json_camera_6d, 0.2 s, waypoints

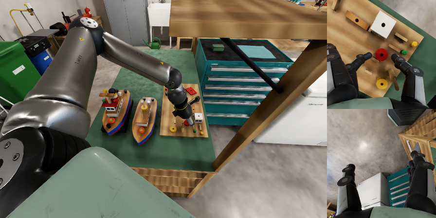R 509 234 234, 0 66 75, -84 -41 36, 126, tips 0 -75 145, 23 74 147, 0 74 147, -23 74 147. L 133 56 703, 34 49 81, 39 70 -59, 45, tips 0 33 145, 23 -101 131, 0 -30 147, -23 -102 129. Base. Head 33 48. Camera 1465, 0 -67 -75
{"right": {"position": [0.509, 0.234, 0.234], "rotation": [-0.541, 0.629, -0.558, -0.841, -0.407, 0.356], "gripper": 0.126, "thumb": [0.000, -0.075, 0.145], "index": [0.023, 0.074, 0.147], "middle": [0.000, 0.074, 0.147], "ring": [-0.023, 0.074, 0.147]}, "left": {"position": [0.133, 0.056, 0.703], "rotation": [0.855, -0.517, -0.046, 0.394, 0.704, -0.591], "gripper": 0.045, "thumb": [0.000, 0.033, 0.145], "index": [0.023, -0.101, 0.131], "middle": [0.000, -0.030, 0.147], "ring": [-0.023, -0.102, 0.129]}, "base": [0.000, 0.000, 0.000], "head": [0.572, 0.841]}

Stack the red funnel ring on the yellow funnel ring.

{"right": {"position": [0.509, 0.234, 0.234], "rotation": [-0.541, 0.629, -0.559, -0.841, -0.407, 0.356], "gripper": 0.126, "thumb": [0.000, -0.075, 0.145], "index": [0.023, 0.074, 0.147], "middle": [0.000, 0.074, 0.147], "ring": [-0.023, 0.074, 0.147]}, "left": {"position": [0.132, 0.063, 0.712], "rotation": [0.855, -0.517, -0.047, 0.394, 0.704, -0.591], "gripper": 0.044, "thumb": [0.000, 0.032, 0.145], "index": [0.023, -0.103, 0.129], "middle": [0.000, -0.030, 0.147], "ring": [-0.023, -0.103, 0.129]}, "base": [0.000, 0.000, 0.000], "head": [0.572, 0.841]}
